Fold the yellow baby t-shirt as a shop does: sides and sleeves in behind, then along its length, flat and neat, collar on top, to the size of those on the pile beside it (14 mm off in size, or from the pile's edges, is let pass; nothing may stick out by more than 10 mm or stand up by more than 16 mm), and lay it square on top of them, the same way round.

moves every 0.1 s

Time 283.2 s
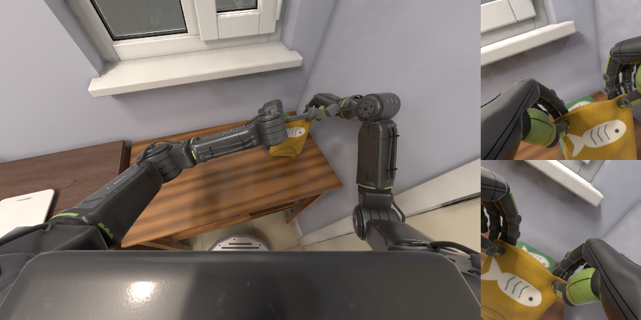C558 R563603358479595521478475594003t516540623i521557626m504558625r487552622l472554609e590611268 L539603353537587532514529405004t516459622i521440624m505440625r488444621l472442609e450589300 E500557

R496501512498499500500 L496501513498501500500
R497501513498499499500r500499500 L496501513498501499500
R496501513498500499500 L496501513498501499500
R496501512498500499500 L496502512498501500500
R496502512498500499500 L496503512498501500500
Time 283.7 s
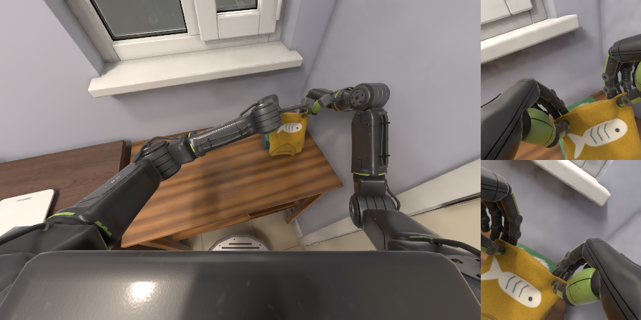C558 R562604365479596516477479595003t516540623i521557626m504558625r487551622l472554609e588607275 L537605359538588528512525404004t516460622i521440624m505440625r488444621l472442609e449587301 E500557

R496504512498500499500 L496504513498501500500
R496504512498499499500 L495504513498501500500e499495503
R496504511498499499500 L496504511498501500500e499494503
R498502507 L497502506
L499500501
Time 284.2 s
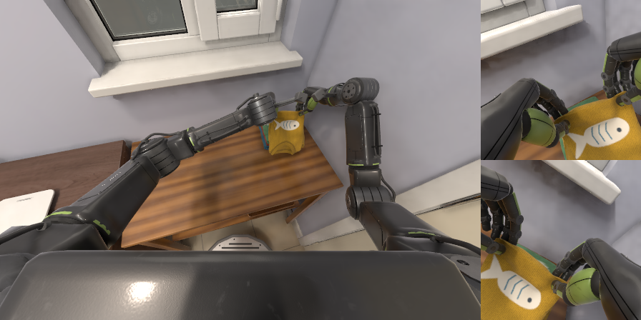C558 R561607371480597512476483596003t516540623i521557626m504558625r488551622l472554609e586604279 L536608366538589524511522403004t516460622i521440624m505440625r488444621l472442609e449586302 E500557

hold
hold
L499499499500500499500
hold
hold
